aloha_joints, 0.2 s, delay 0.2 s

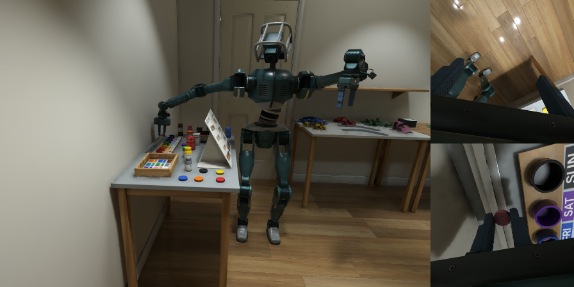R joints 109 126 -123 62 -94 65 -61, 16 -762 841, 1 -9 -100, -3 100 -9, 24. L joints 110 41 -95 75 102 -102 -100, 533 270 1161, 0 1 -100, 71 -71 0, 110. Torso joints 444. Base. Camera 1679 -251 1299, -95 -7 -29, -7 100 2
[1.923, 0.722, -1.656, 1.316, 1.784, -1.782, -1.754, 1.00, 1.907, 2.202, -2.143, 1.078, -1.645, 1.137, -1.072, 0.22, 0.444, 0.000, 0.000, 0.000]

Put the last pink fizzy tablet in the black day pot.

[1.921, 0.721, -1.657, 1.317, 1.783, -1.780, -1.753, 1.00, 1.781, 2.397, -2.058, 1.339, -1.646, 1.188, -1.034, 0.18, 0.445, 0.000, 0.000, 0.000]
